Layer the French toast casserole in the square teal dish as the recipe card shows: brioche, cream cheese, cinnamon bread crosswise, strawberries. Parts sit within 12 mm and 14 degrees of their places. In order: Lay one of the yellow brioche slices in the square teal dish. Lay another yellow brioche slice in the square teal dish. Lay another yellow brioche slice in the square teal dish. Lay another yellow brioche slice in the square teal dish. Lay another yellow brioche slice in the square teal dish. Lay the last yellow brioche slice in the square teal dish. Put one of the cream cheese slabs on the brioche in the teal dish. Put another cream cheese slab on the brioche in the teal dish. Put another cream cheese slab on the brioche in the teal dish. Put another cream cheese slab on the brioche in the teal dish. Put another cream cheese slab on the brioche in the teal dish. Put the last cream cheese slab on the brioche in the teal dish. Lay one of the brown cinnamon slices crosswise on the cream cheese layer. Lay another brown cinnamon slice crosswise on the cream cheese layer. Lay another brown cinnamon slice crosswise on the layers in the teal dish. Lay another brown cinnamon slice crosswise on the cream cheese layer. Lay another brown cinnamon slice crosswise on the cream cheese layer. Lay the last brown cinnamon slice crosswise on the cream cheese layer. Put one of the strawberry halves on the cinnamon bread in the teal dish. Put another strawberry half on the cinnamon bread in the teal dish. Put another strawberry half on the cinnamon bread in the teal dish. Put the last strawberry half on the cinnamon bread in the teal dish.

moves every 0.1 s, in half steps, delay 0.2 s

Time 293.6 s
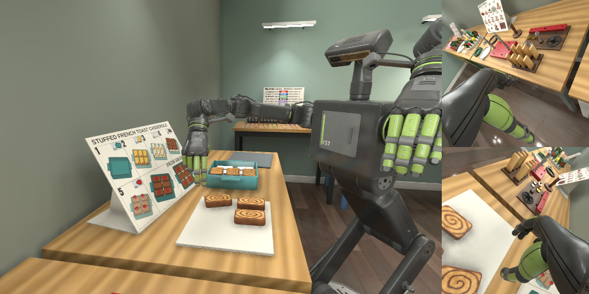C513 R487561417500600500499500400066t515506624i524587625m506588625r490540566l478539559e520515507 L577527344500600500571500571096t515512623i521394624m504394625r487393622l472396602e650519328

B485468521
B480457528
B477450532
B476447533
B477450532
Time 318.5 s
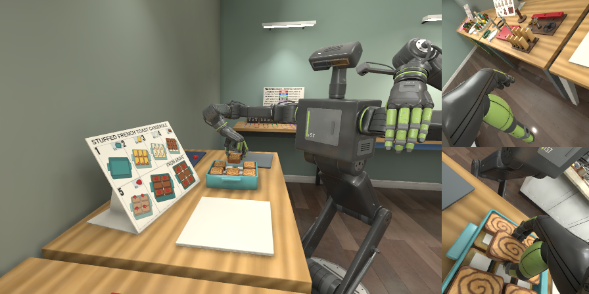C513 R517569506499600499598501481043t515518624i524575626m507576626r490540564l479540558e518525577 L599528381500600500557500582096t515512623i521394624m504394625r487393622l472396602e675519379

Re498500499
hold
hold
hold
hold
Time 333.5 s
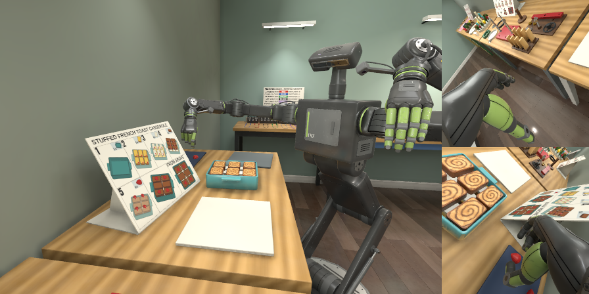C513 R466564528501600501496501400032t516514611i516580613m506543574r490540566l478539559e525523591 L599527381500600500557500582096t515512623i521394624m504394625r487393622l472396602e674519379

R433520522499576504500m500500499r500500499
R435522521501574504500t500499500r500500498l500501499 L502498501
R435524521501574502500m500500499l500501499
R435526519501574502500m500500499
R435532519501574502500e484494469
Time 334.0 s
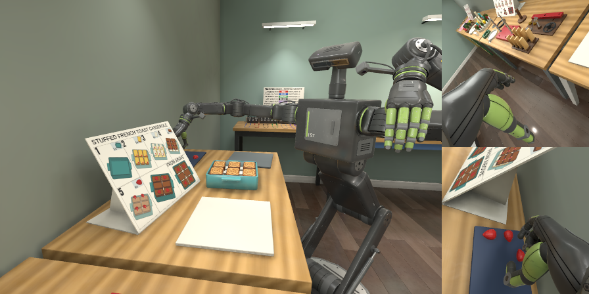C513 R447570534501600500432501427030t515515609i516577608m506543572r490540564l479539558e526522592 L599527381500600500557500582096t515512623i521394624m504394625r487393622l472396602e675519379

R439538518501570504500e474496457
R448544516501554504500e476504457
R461546510501536502500
R481528505501518502500
R497510503
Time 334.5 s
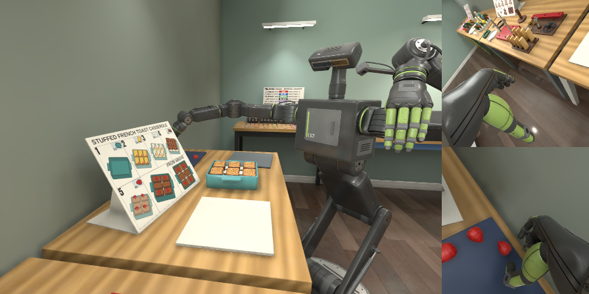C513 R430581539500600500403500478030t515515609i516577608m506543571r490540564l479540558e520523583 L599527381500600500557500582096t515512623i521394624m504394625r487393622l472396602e674519379

hold
hold
hold
hold
R501498498
hold
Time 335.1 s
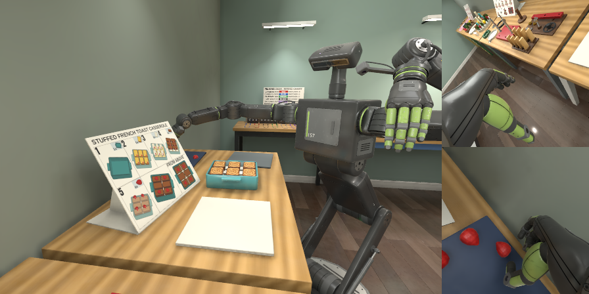C513 R428583540500600500402500482030t515515609i516577608m506543571r490540564l479540558e519524580 L599527381500600500557500582096t515512623i521394624m504394625r487393622l472396602e675519379

hold
R502496499
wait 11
R499522496500502500500
R496546493
R497550495
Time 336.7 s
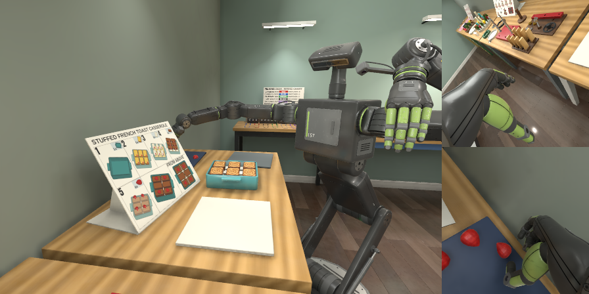C513 R428583539500600500402500482030t515515609i516577608m506543571r490540564l479540558e519524580 L599527381500600500557500582096t515512623i521394624m504394625r487393622l472396602e675519379

R500540500
R502522501
hold
Ri500500499
hold
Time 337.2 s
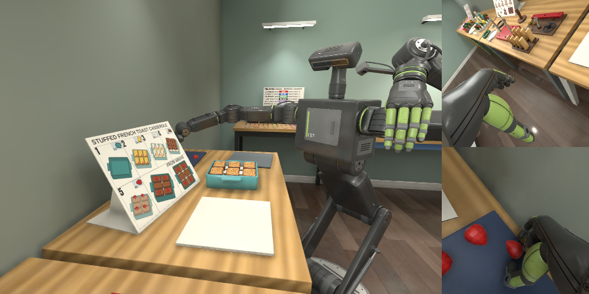C513 R427594538500600500401500483030t515515608i516577608m506543571r490540564l479540558e517528577 L599527381500600500557500582096t515512623i521394624m504394625r487393622l472396602e675519379

hold
Rt500501499i500499499l500500499
R501502502
Ri500499500m500500499
Rt501501500
R502498501t501502500m500500503r500500502l500500502
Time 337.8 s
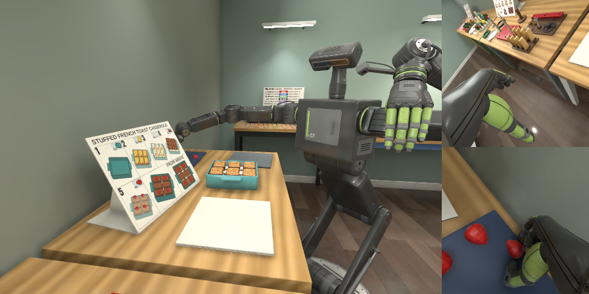C513 R427594538500600500401500483029t515516607i516577607m506543571r490540563l478540557e517529576 L599527381500600500557500582096t515512623i521394624m504394625r487393622l472396602e675519379

Rt501502499
R502496501r500500502
hold
Rr500500501l501499501
Ri500498500
Rt501507501i501494501
Rt500501500i500499500m500500499r500500499l500500499
Rt501505500i501495500m500501500r501500500l500501500
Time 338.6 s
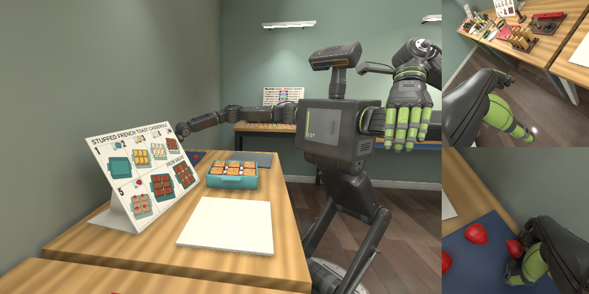C513 R427594538500600500401500483026t516519606i516576607m506543574r490540566l479539560e518528577 L599527381500600500557500582096t515512623i521394624m504394625r487393622l472396602e675519379

Rt500501500i500495500m500500501r501500500l501500500
Rm500500501r500500501l500500501
Rt500503500i500496500r499500500
hold
Rt500503500
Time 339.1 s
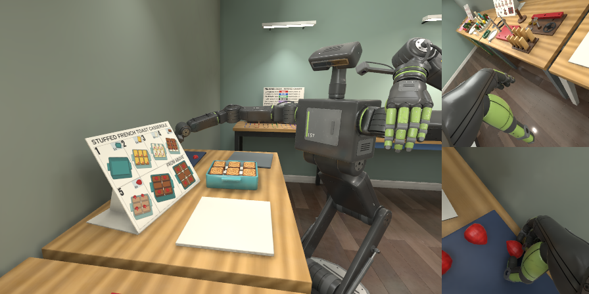C513 R427594538500600500401500483017t517523607i517568608m506543575r491540566l479539560e518528577 L599527381500600500557500582096t515512623i521394624m504394625r487393622l472396602e675519379

Rt500499500l501500499
Rt500499499i500498499m500500498r500500498l501500498
Rt500500499m500500497
Rr500501498l500500498
hold
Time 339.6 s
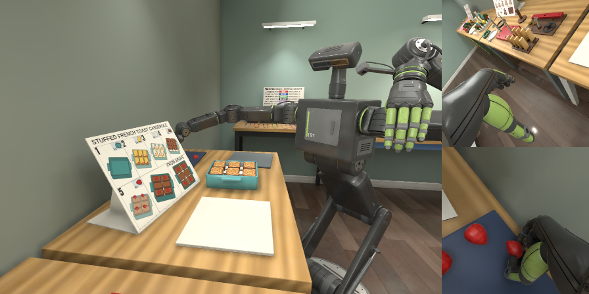C513 R427594538500600500401500483015t517525606i517566608m506543574r490540566l479539559e518528577 L599527381500600500557500582096t515512623i521394624m504394625r487393622l472396602e675519379

Ri500499500m500500499
Rr500500499
R500494500
R500490500
R506472500i500499500
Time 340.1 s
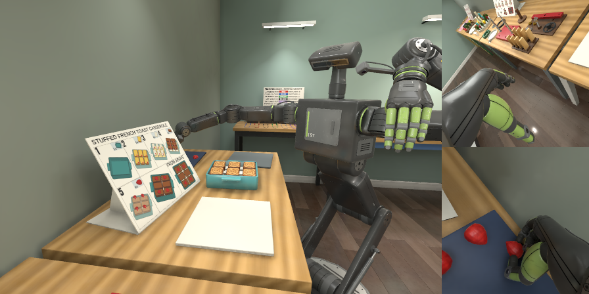C513 R427594538500600500401500483014t517525606i517565607m506544571r490541564l479539557e518528577 L599527381500600500557500582096t515512623i521394624m504394625r487393622l472396602e675519379

R515450500
R540434494
R572428483
R597436468499502498500
R609452457
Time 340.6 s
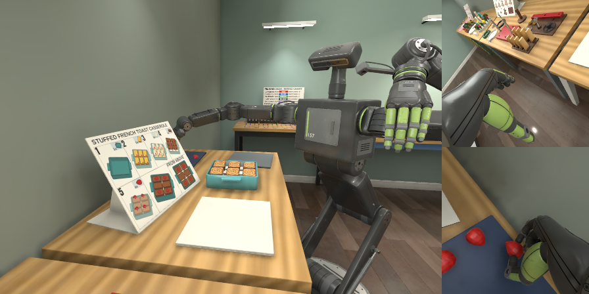C513 R431584537500600500401500483014t517525606i517565608m506543571r490540563l479539557e520524582 L599527381500600500557500582096t515512623i521394624m504394625r487393622l472396602e675519379

R612468447e521486532
R612476439e513484517
R611482433499502498500
R607486428
R603490421
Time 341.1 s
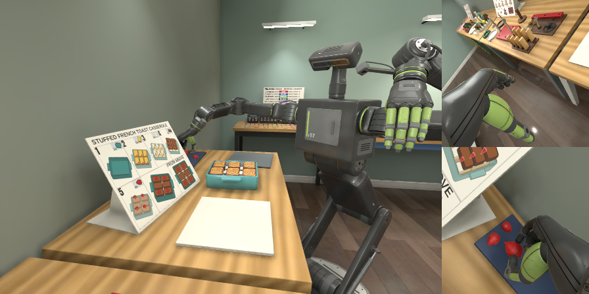C513 R457573526499600500401499484014t517525606i517565608m506543571r490540563l479539557e526519593 L599527381500600500557500582096t515512623i521394624m504394625r487393622l472396602e675519379

R600494416e472484449
R595500413501502498500e465480431
R584506411e463484417
R565516425e470494425
R541526446e479502437
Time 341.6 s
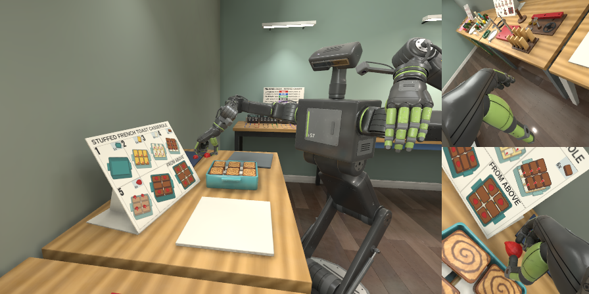C513 R487570502500600500401500486014t517525606i517565608m506543571r490540563l479539557e521516583 L599527381500600500557500582096t515512623i521394624m504394625r487393622l472396602e675519379

R521522472
R509510494
Rt500501500
hold
Ri500498499
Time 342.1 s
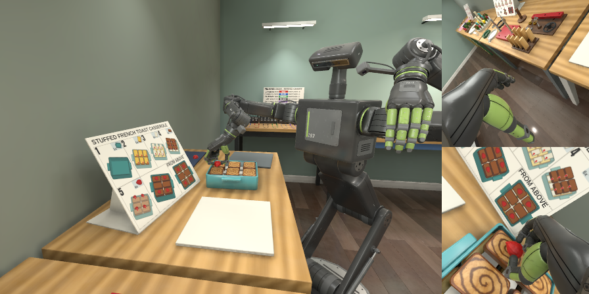C513 R497576489500600500401500486014t517525606i517565608m506543571r490540563l479539557e516516569 L599527381500600500557500582096t515512623i521394624m504394625r487393622l472396602e674519379

hold
Ri500498500
R499498502
hold
hold
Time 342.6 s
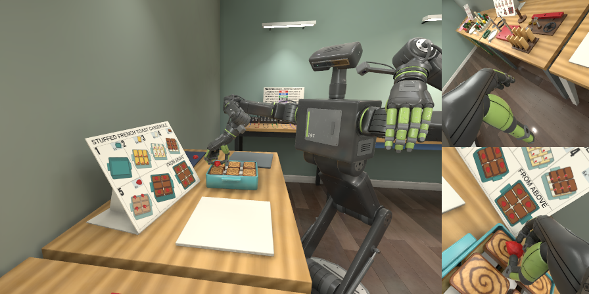C513 R497575489501600500401501486013t517526606i518564607m506543571r490540563l479539557e516516569 L599527381500600500557500582096t515512623i521394624m504394625r487393622l472396602e675519379

R505510503499510502500
R507522502499518502500
R505526503500514500500m500500501r500500501
R502522501
R501512502t500499500i500502499l500500501
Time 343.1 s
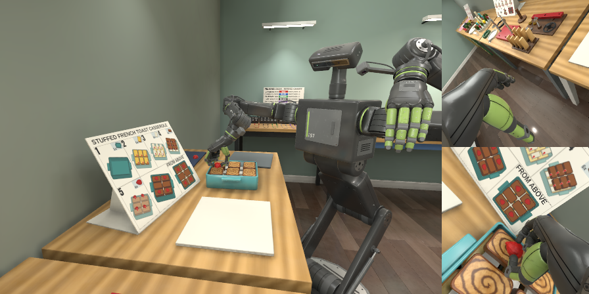C513 R497578490500600499400500493013t517526606i518564608m506543571r490540563l479539557e515517567 L599527381500600500557500582096t515512623i521394624m504394625r487393622l472396602e674519379

R501504504t500496501i499507500m500500502r500500502l500500502
Rt500494501i499509500m500500502
Rt500494500i499508500m500500502r500500502
hold
hold
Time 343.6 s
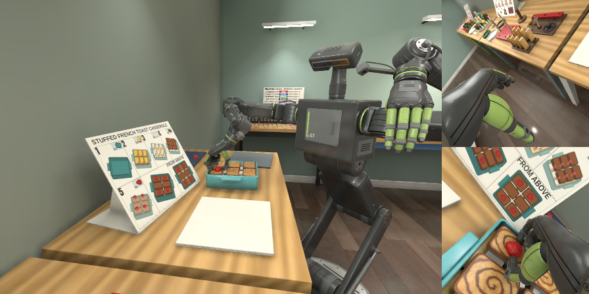C513 R497581490500600500400500495019t517523607i517570608m506543573r490540565l478539559e515518566 L599527381500600500557500582096t515512623i521394624m504394625r487393622l472396602e675519379

hold
hold
hold
R501468502t499499500i500501500
R498442509
R485442545501502502500
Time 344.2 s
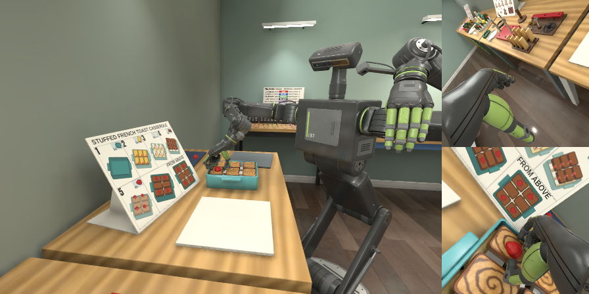C513 R497581490500600500400500495025t517519606i516575608m506543574r490540566l478539559e515518566 L599527381500600500557500582096t515512623i521394624m504394625r487393622l472396602e674519379

R469456587502504499500e529488587
R460474614500508500500e543500607
R456488623500510500500e551514606
R456496623500510500500e557524597
R456498621500512500500e560526587
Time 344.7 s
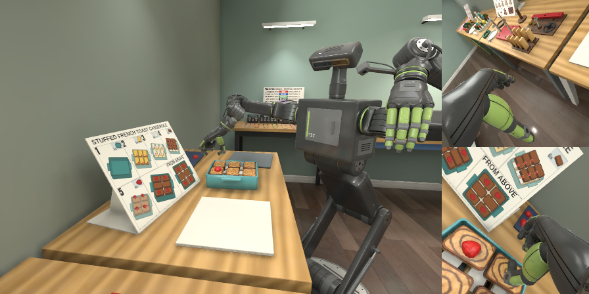C513 R491569506499600500400499499026t516518606i516576608m506543574r490540566l478539559e521515583 L600527381500600500557500582096t515512623i521394624m504394625r487393622l472396602e675519379

R458500621500512500500e564524578
R458500621500512500500
R458502621500510500500
R456504621502510501500
R456506621502512501500
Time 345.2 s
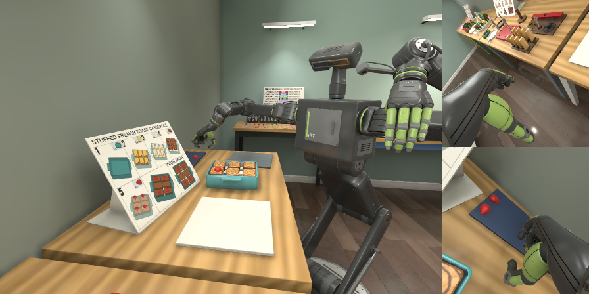C513 R478569543500600500401500510026t516518606i516576608m506543574r490540566l478539559e538522607 L600527381500600500557500582096t515512623i521394624m504394625r487393622l472396602e675519379

R457512619500512500500
R460526614500510500500
R463540603501508502500
R475550569501506502500
R488552532
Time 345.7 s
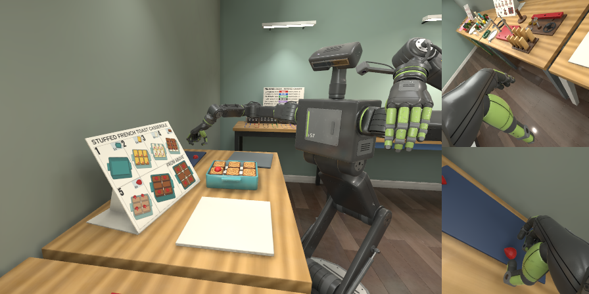C513 R467574576500600500402500520026t516518606i516576608m506543574r490540566l478539559e552527617 L600527382500600500557500582096t515512623i521394624m504394625r487393622l472396602e675519379

R496534509
hold
hold
hold
hold
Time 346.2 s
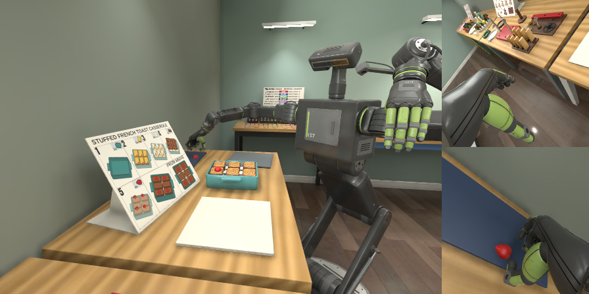C513 R464583583500600500402500522026t516518606i516576608m506543574r490540566l478539559e554528618 L599527382500600500557500582096t515512623i521394624m504394625r487393622l472396602e675519379

hold
R501498498
hold
R501498498
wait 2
R498524499500496500500
R496548499500494500500
R496552501500496500500
R498540501500498500500
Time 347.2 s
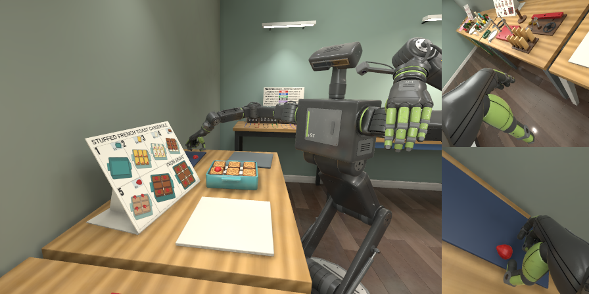C513 R464585583500600500402500521026t516518606i516576608m506543574r490540566l478539559e553528617 L600527382500600500557500582096t515512623i521394624m504394625r487393622l472396602e675519379

R502522499
hold
hold
hold
hold
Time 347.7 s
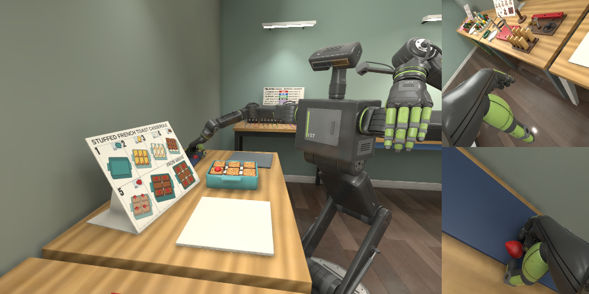C513 R463594583500600500402500519027t516518606i516576607m506543574r490540566l478539559e552527616 L599527382500600500557500582096t515512623i521394624m504394625r487393622l472396602e675519379

R500498500t501505500i501495501
Rt501504500i500499500
Rt500501500i500499500m500500499r500500498l501500499
Rt500499500i500500499m500500498
Rt500499500i500499500m500500497r500500498l500500498
Rr500500498
hold
Rt500501500i500499500
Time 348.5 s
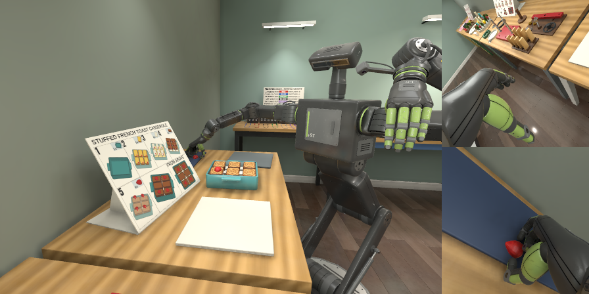C513 R463594583500600500402500519023t516520606i517573607m506543572r490540564l479539558e552527616 L599527382500600500557500582096t515512623i521394624m504394625r487393622l472396602e675519379

hold
Rt500501500
Rt500501500i500499500
Rt501505500i501496501m500500503r500500503l501500502
hold
Ri501496500
Rt500502500i500497500l500500501
Rt500502500
Rt500498500
